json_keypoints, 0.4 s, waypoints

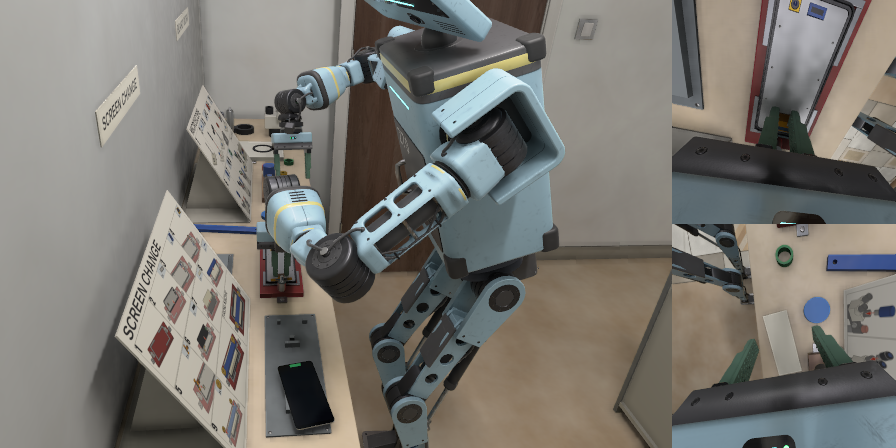R 333 -360 884, -3 35 -94, 99 12 1, 76. L 384 12 801, 0 -1 -100, -100 -1 0, 15. Base. Camera 437 1093 1518, -14 -87 -48, -99 13 6
{"right": {"points": [337.3, -401.8, 996.1, 285.9, -366.1, 883.1, 380.8, -354.7, 884.0]}, "left": {"points": [383.9, 12.6, 920.6, 366.8, 11.4, 800.5, 401.7, 11.7, 800.6]}, "base": [0.0, 0.0, 0.000]}

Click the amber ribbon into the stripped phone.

{"right": {"points": [338.1, -402.7, 995.8, 286.4, -366.5, 883.1, 381.2, -354.8, 883.9]}, "left": {"points": [383.7, 12.4, 920.3, 359.1, 11.1, 800.3, 409.0, 11.5, 800.4]}, "base": [-0.1, 0.2, -0.001]}
